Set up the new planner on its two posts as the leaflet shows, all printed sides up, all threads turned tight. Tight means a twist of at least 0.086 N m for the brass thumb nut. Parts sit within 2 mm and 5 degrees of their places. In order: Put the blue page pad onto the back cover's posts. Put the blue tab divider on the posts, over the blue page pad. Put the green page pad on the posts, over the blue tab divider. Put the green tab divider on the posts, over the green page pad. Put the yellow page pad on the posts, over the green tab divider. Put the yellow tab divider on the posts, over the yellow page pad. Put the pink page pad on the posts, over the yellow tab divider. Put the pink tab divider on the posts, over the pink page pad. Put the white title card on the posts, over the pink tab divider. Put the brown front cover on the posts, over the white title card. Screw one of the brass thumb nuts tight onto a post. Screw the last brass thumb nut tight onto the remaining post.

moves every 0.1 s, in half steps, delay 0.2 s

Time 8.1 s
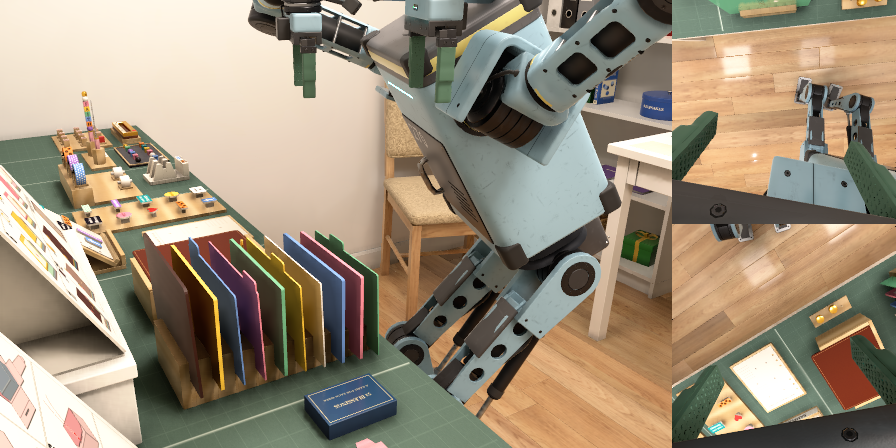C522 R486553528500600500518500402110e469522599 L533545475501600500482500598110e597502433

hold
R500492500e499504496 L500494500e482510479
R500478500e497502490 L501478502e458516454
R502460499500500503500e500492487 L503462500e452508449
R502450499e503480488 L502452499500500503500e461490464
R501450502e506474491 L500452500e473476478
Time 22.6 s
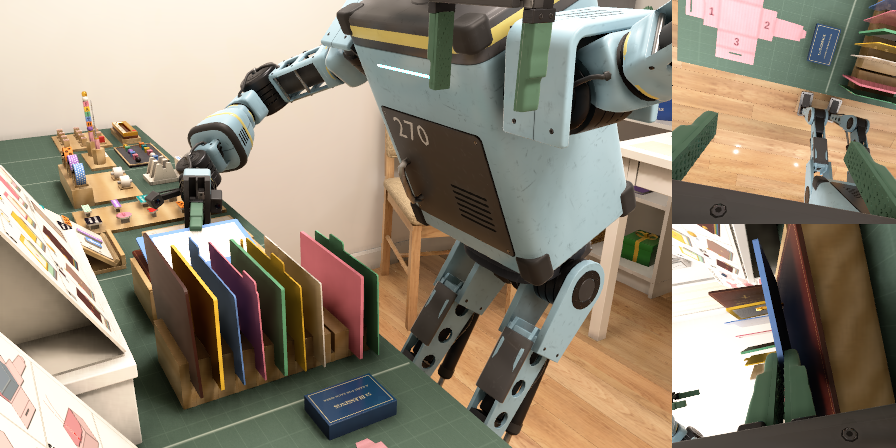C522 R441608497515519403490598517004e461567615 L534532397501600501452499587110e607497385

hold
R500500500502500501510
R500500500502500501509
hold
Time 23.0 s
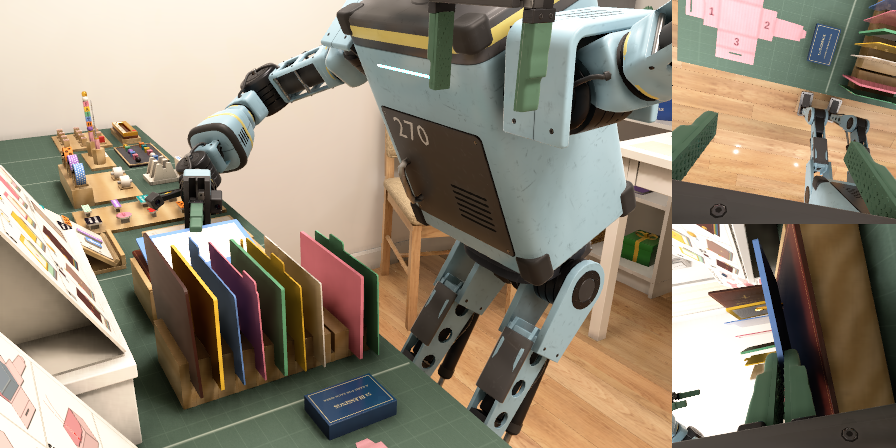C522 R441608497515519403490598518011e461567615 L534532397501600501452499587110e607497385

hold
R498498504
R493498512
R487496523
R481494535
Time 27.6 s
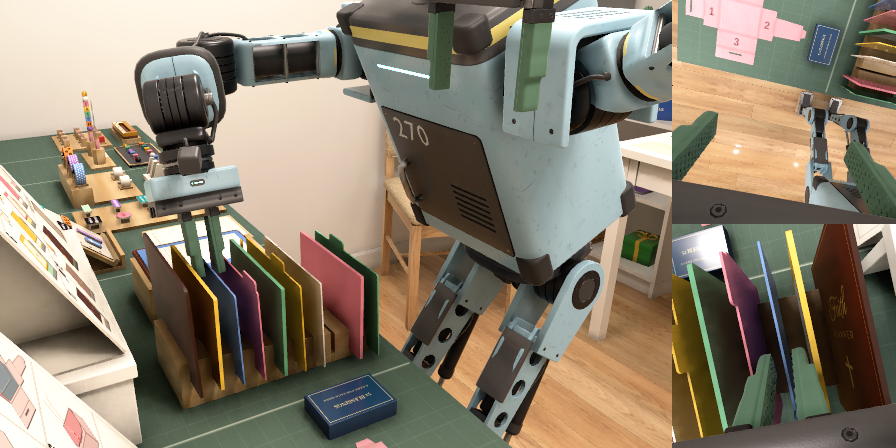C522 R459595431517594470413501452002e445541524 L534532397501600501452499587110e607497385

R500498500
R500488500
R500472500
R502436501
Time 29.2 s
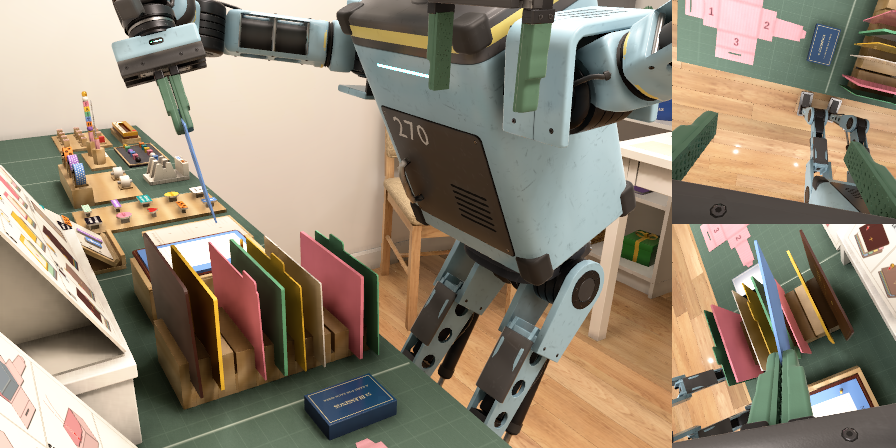C522 R449553458535581453407528477001e437530557 L534532397501600501452499587110e607497385

R487498591488538452500e513544630
R487508591488538452500
R485522590487538454500
R482544586487538454500
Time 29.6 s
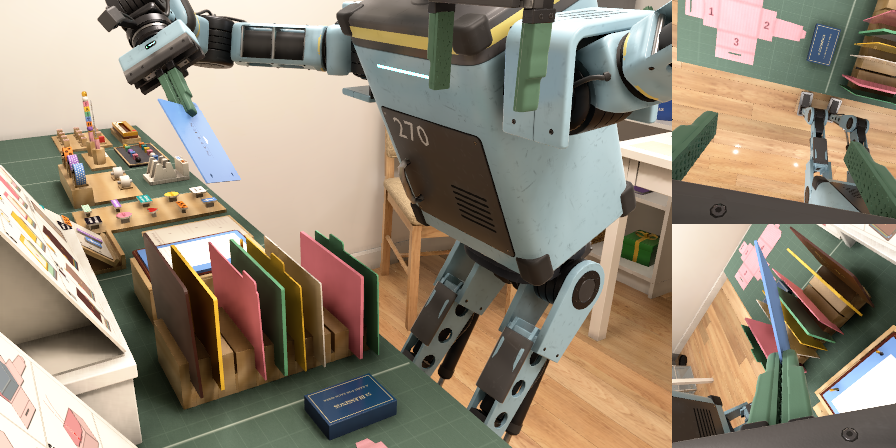C522 R446553477544561434418558499001e439540585 L534532397501600501452499587110e607497385

R481564581487538454500
R485580565487538454500
R488590543487538454500
R490594522488538452500
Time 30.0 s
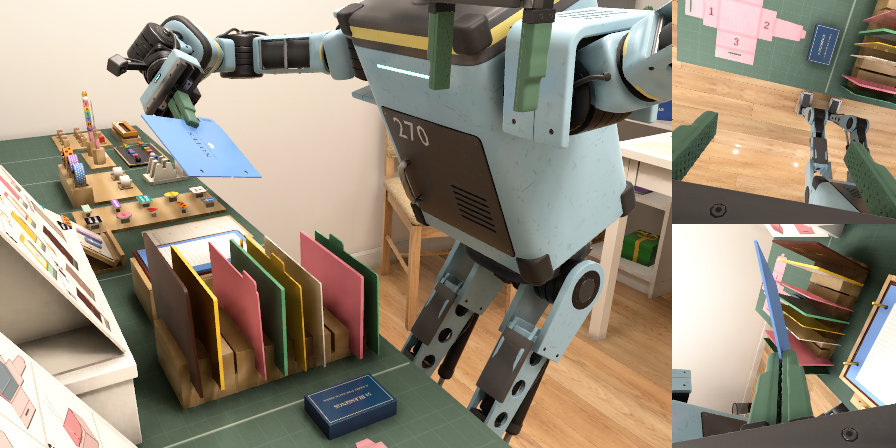C522 R443565494539539417445582512001e452549610 L534532397501600501452499587110e607497385

R492594507488538455500
R492592498488536459500
R492588498490530465500e518542505
R496574500493520476500
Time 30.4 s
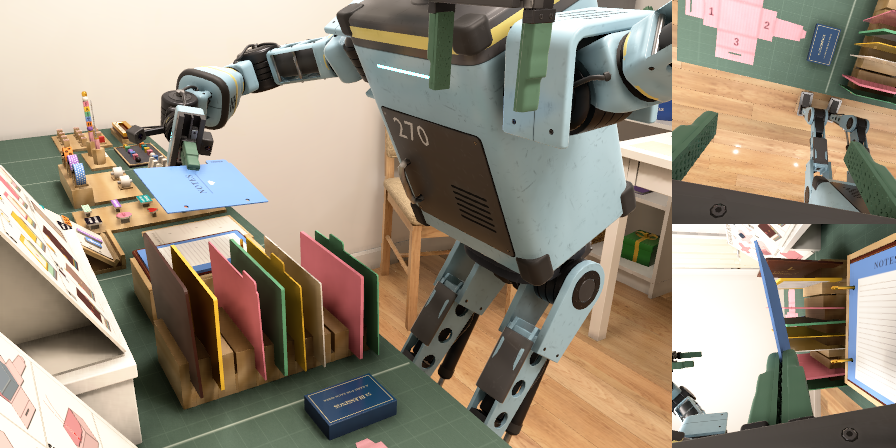C522 R441585497524520405479597515001e460558618 L534532397501600501452499587110e607497385

R498556499496512486500
R499532497499506493500
R498514499
R500504500500500500500
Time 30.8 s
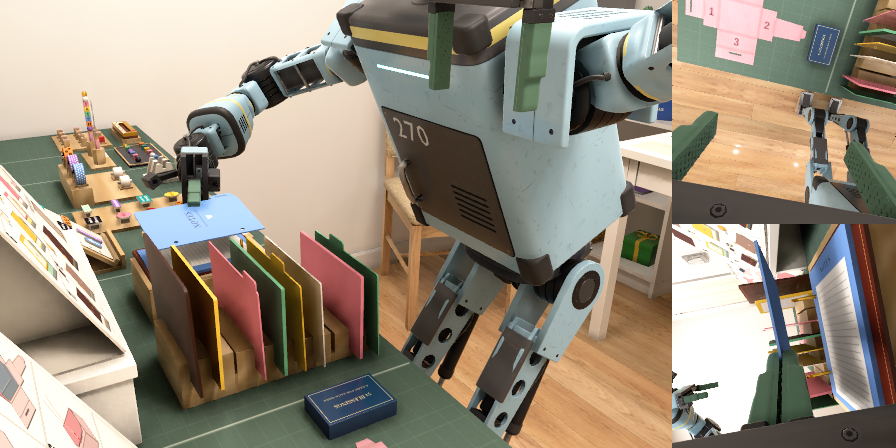C522 R440598497515514402493599513001e462565617 L534532397501600501452499587110e607497385

hold
hold
R501502498
R501504498500502500500
R500506500
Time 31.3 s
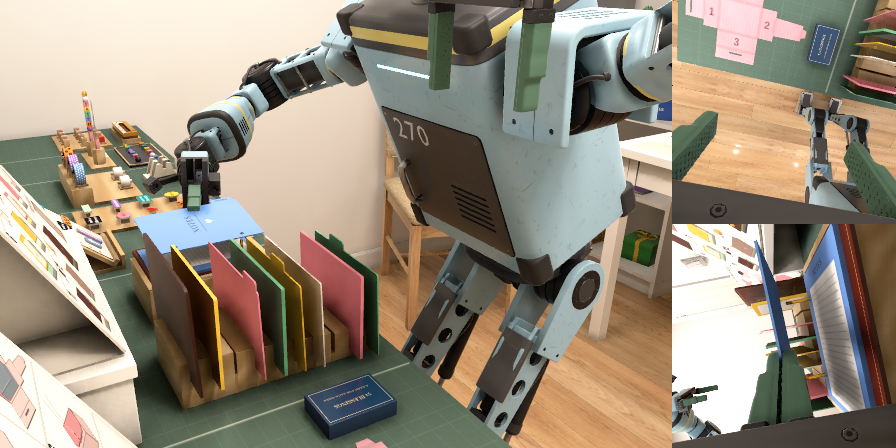C522 R440599497515514402493599513001e462565617 L534532397501600501452499587110e607497385

R500504500
R500506500
R500510500
R500510500
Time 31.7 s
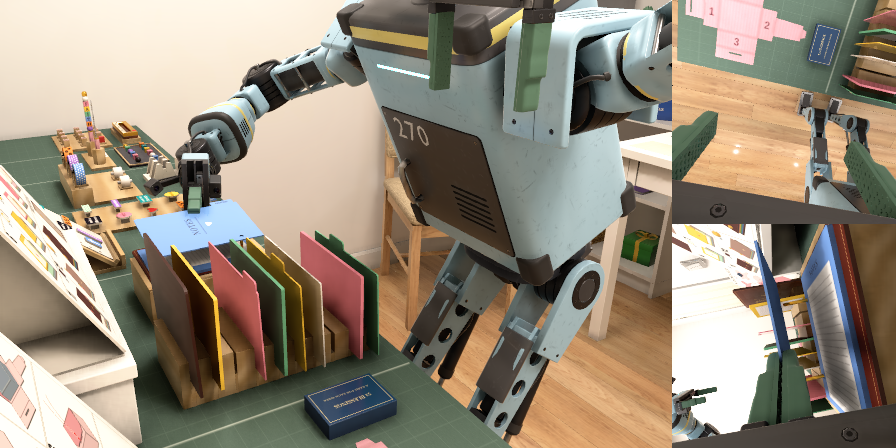C522 R440600497514514402493599514001e462566617 L534532397501600501452499587110e607497385

R500512500
R500516500504500502500
R500520500505500503500
R501518498505500503500
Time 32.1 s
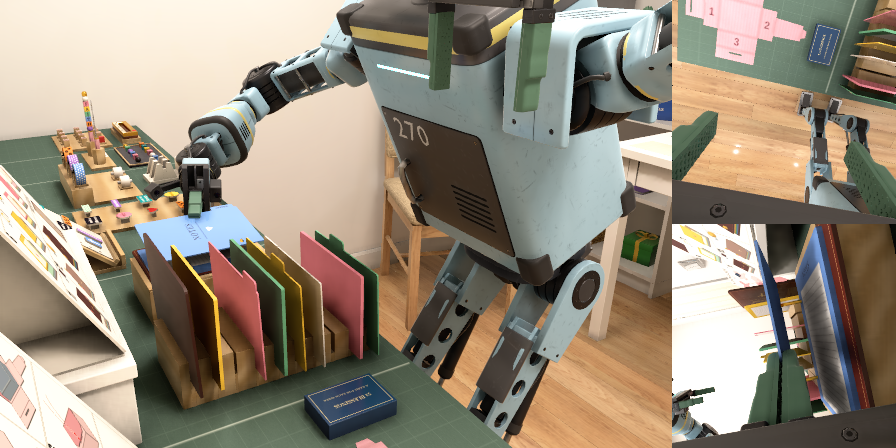C522 R440603497514516402492599515001e462567616 L534532397501600501452499587110e607497385

R501518498505500503500
R501512498505500503500
R500508500
hold
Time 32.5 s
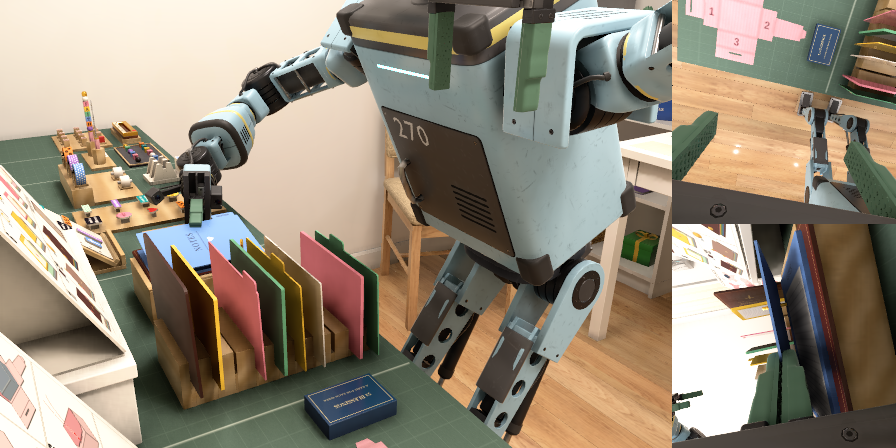C522 R441606497514520403490598519001e462567616 L534532397501600501452499587110e607497385

hold
hold
R500500500500500500512
hold
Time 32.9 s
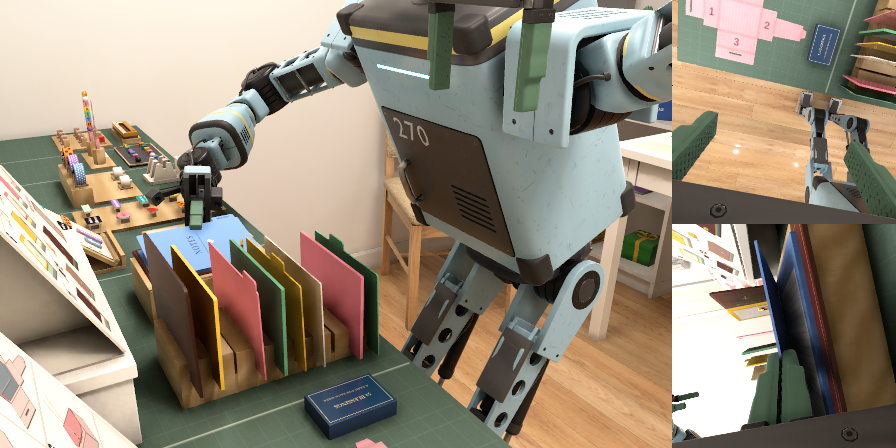C522 R441607497514520403490598519001e461567616 L534532397501600501452499587110e607497385

hold
hold
R498498504
R494498511
R487496523
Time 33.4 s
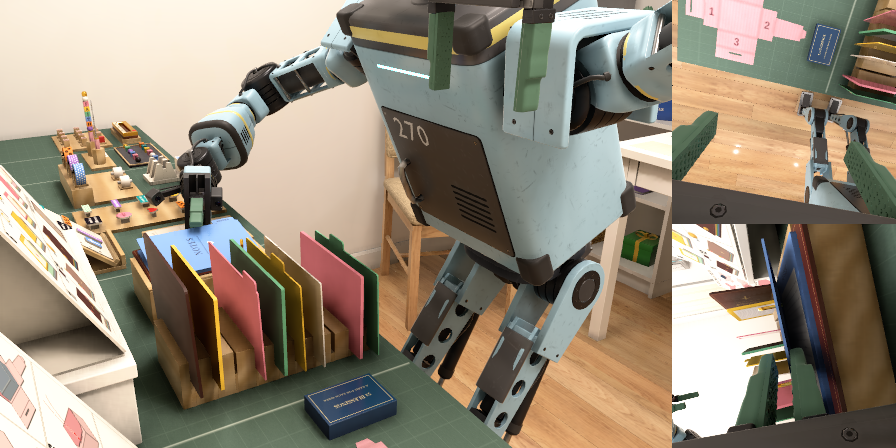C522 R441607497514520403490598519013e462567616 L534532397501600501452499587110e607497385

R481494535
R480492537500500500504
R487490525
R493478512503496504500
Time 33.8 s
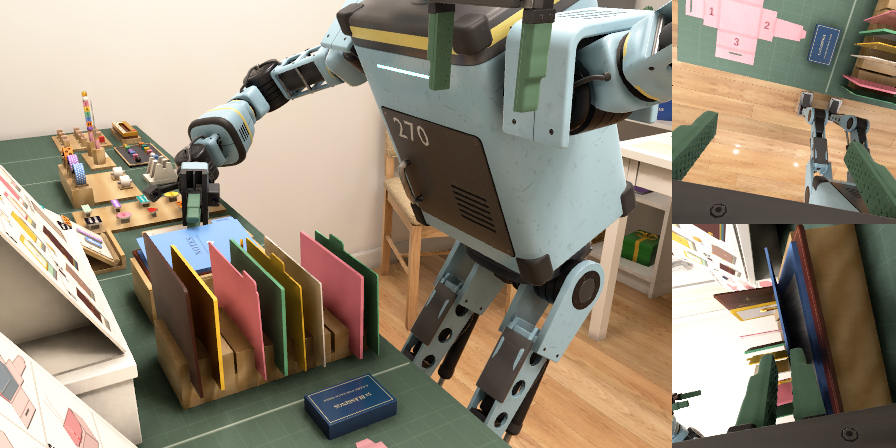C522 R437605503514520403490598519017e463564619 L534532397501600501452499587110e607497385

R500458504502492508500
R504436502505484516500
R506420501508476527500
R511414492510468535500
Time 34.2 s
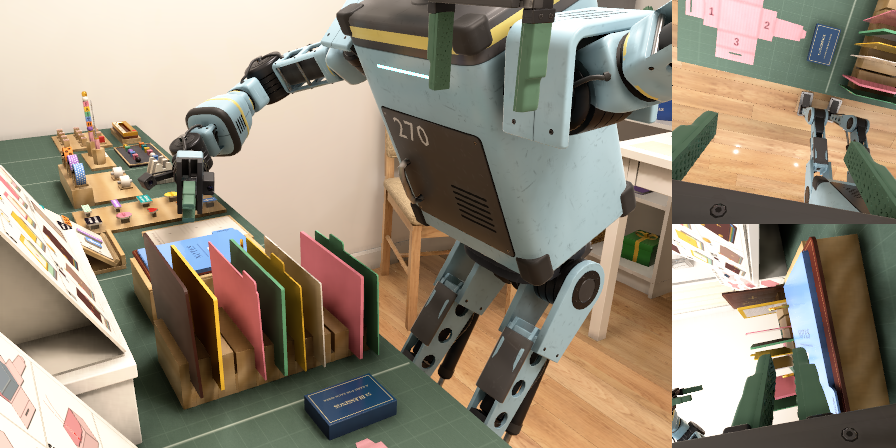C522 R436599505517522404485597520017e463559620 L534532397501600501452499587110e607497385

R517414482512462541500
R527424463513460543500
R536440442513460543500e447484439
R544462424513460543500
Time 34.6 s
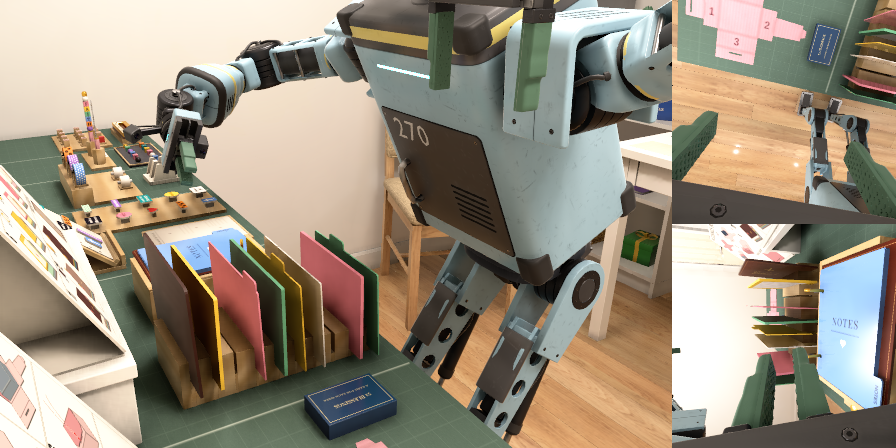C522 R439581502532536412455587519017e457553616 L534532397501600501452499587110e607497385

R548482412513462543500
R549500406513462543500
R549506406513460543500
R548506408513460543500e455472370
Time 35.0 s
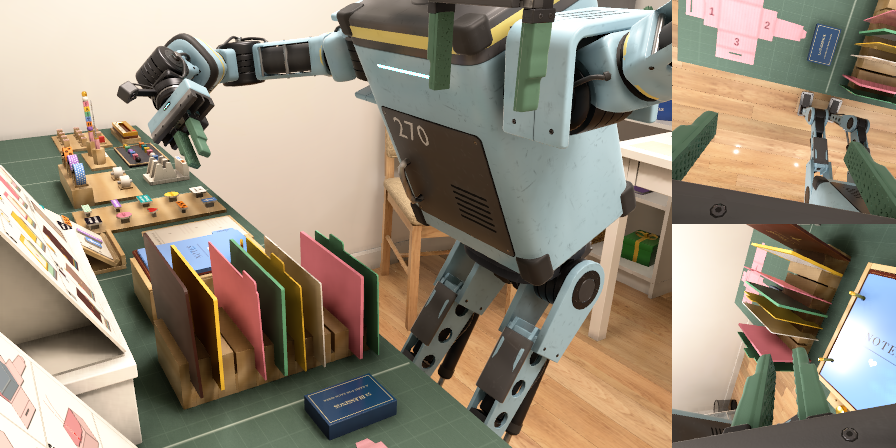C522 R450574483541558430423563507017e444551596 L534532397501600501452500587110e607497385

R548506408513462543500
R547506407513462543500
R547506407513460543500
R543508409513460543500
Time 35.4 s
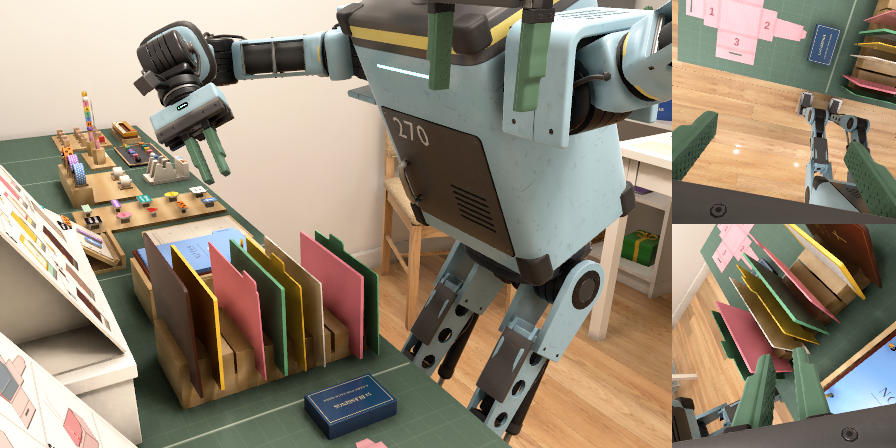C522 R460575463538577449408535486017e436544567 L534532397501600501452500587110e607497385

R542510411511462542500
R536516422509466537500
R530526437508472532500
R519534458505480523500
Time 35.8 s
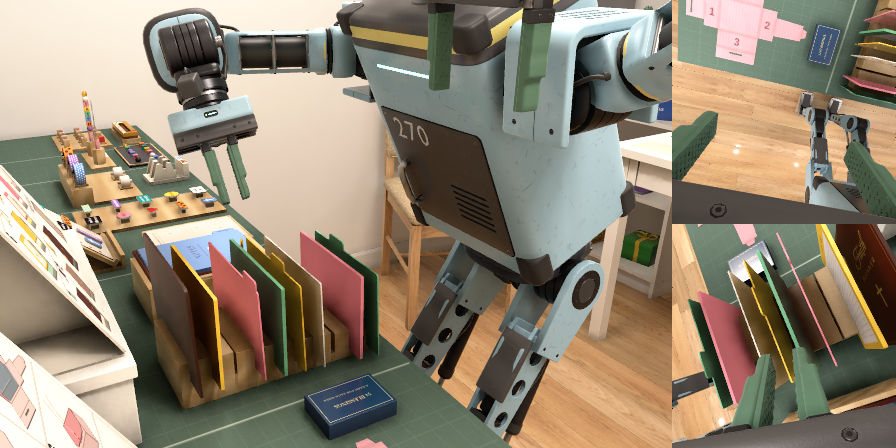C522 R468577446526589464408512463017e440536538 L534532397501600501452500587110e607497385

R510532478504490514500e514496467
R502526492502496505500e506500485
R501516498
R500508500
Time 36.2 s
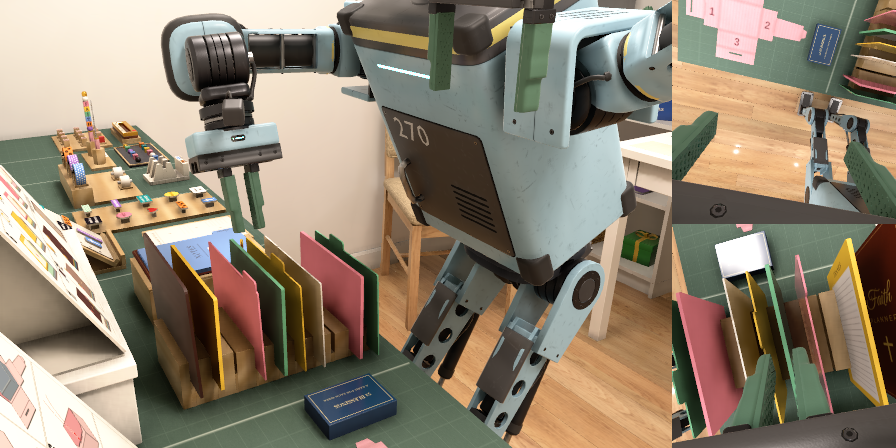C522 R472584438516594470412500452017e443535529 L534532397501600501452499587110e607497385

hold
hold
R500508500
R500520500
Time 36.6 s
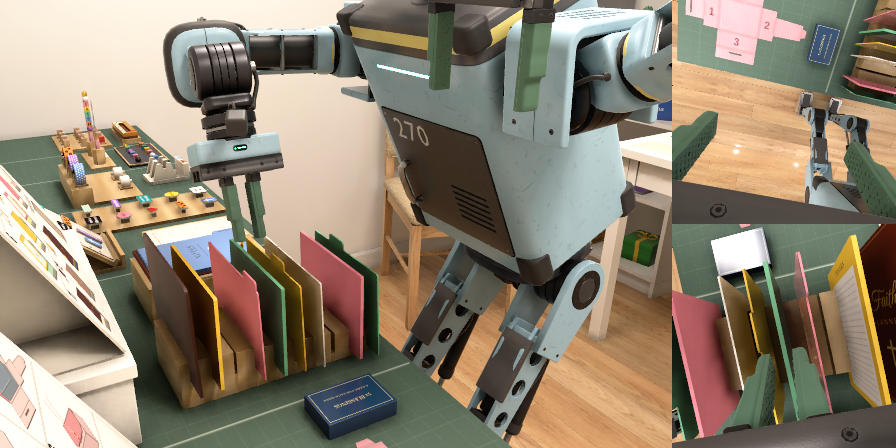C522 R472585438516594470412500452017e443536529 L534532397501600501452499587110e607497385

R498540499
R498552499
R500544500
R500526500500500500483
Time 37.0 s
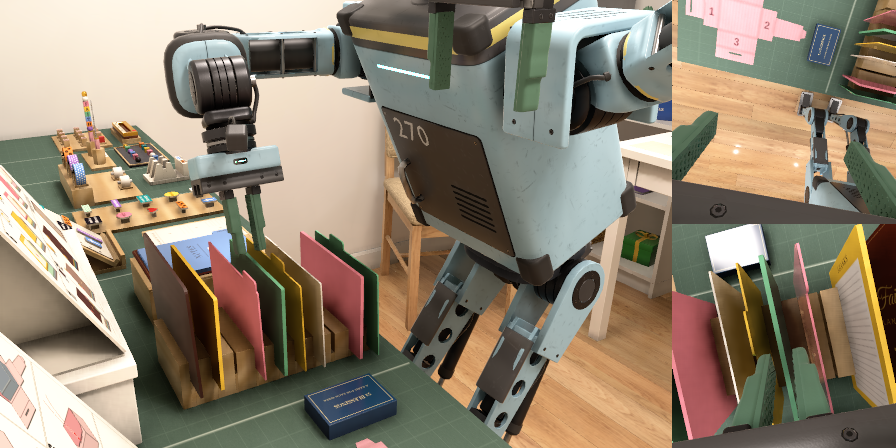C522 R471594438517594470413500452017e443540529 L534532397501600501452499587110e607497385

R500512500
R500504500
hold
hold
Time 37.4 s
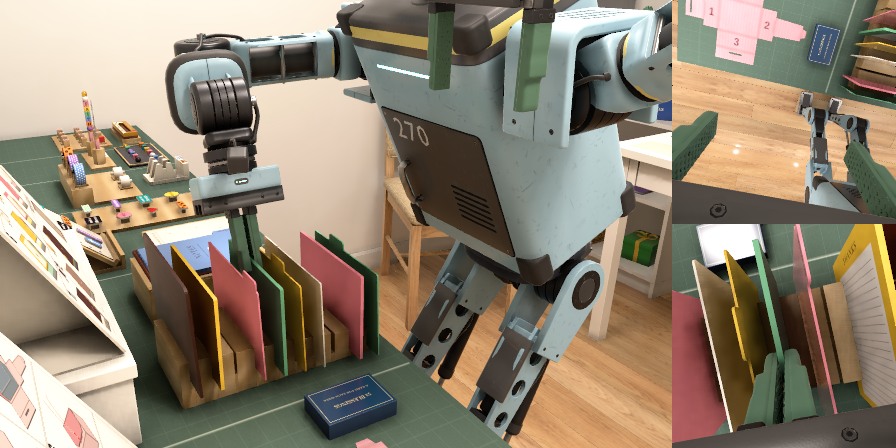C522 R472596438517594471413500452004e443542529 L534532397501600501452499587110e607497385

R500490500
R500472500
R500436500
R500404500
R498382504
